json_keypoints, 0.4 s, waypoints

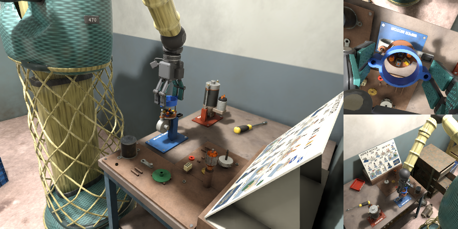R 500 123 180, 0 0 -100, 0 100 0, 89. Base. Camera 1003 -466 490, -57 69 -43, 75 66 6
{"arm": {"points": [500.1, 123.6, 300.0, 500.1, 68.5, 180.3, 500.3, 177.7, 179.8]}, "base": [0.0, 0.0, 0.000]}

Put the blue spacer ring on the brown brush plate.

{"arm": {"points": [500.1, 123.4, 290.0, 500.2, 73.0, 170.2, 500.4, 172.7, 169.8]}, "base": [-0.1, 0.0, 0.000]}
